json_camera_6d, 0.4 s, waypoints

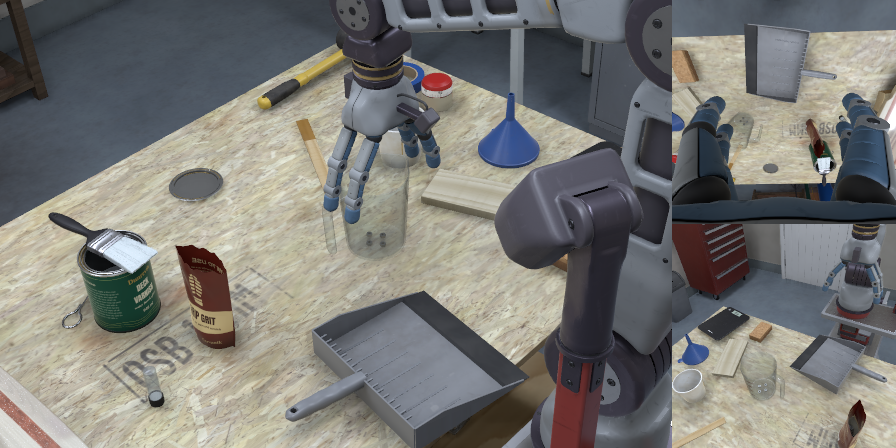R 59 -56 1291, 7 78 63, -71 48 -52, 126, tips 18 -74 147, 18 74 147, -18 74 147, -18 -74 147. Camera 1129, -7 -78 -63
{"arm": {"position": [0.059, -0.056, 1.291], "rotation": [0.700, 0.411, -0.584, -0.711, 0.478, -0.515], "gripper": 0.126, "thumb": [0.018, -0.074, 0.147], "index": [0.018, 0.074, 0.147], "middle": [-0.018, 0.074, 0.147], "ring": [-0.018, -0.074, 0.147]}}

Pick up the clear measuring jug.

{"arm": {"position": [0.063, -0.058, 1.300], "rotation": [0.667, 0.416, -0.618, -0.743, 0.437, -0.507], "gripper": 0.126, "thumb": [0.018, -0.074, 0.147], "index": [0.018, 0.074, 0.147], "middle": [-0.018, 0.074, 0.147], "ring": [-0.018, -0.074, 0.147]}}
